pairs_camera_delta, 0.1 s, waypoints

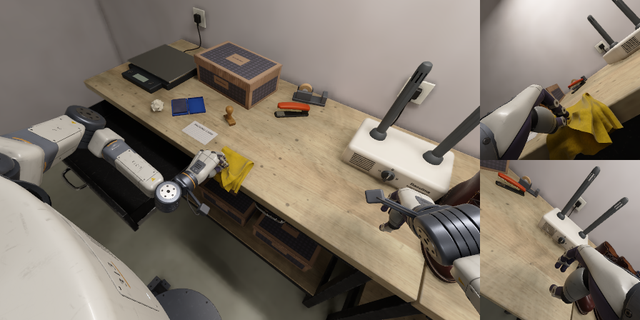R 346 137 521, 1 57 82, 55 -69 47, 34, tips 15 22 125, 24 71 125, 6 71 125, -10 40 66, -21 39 60. L -56 13 750, 43 -2 90, -43 88 22, 0, tips 15 -38 125, 25 -47 125, 8 -49 127, -10 -43 56, -22 -42 51. Base. Camera 1510, 3 -64 -77

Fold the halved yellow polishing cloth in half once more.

R: position x=+0 y=-1 z=+0 grip=-1 thumb thumb_x=+1 thumb_y=+0 thumb_z=+0 index index_x=+1 index_y=-1 index_z=+1 middle middle_x=+0 middle_y=+0 middle_z=+0 ring ring_x=+0 ring_y=+0 ring_z=-1 little little_x=+0 little_y=+0 little_z=+0 | L: position x=+0 y=+1 z=+2 rotation rx=+0.5 ry=-0.1 rz=+0.1 thumb thumb_x=+1 thumb_y=-13 thumb_z=-4 index index_x=-2 index_y=+5 index_z=-2 middle middle_x=-2 middle_y=+7 middle_z=-4 ring ring_x=+0 ring_y=+0 ring_z=-1 little little_x=+0 little_y=+0 little_z=+0
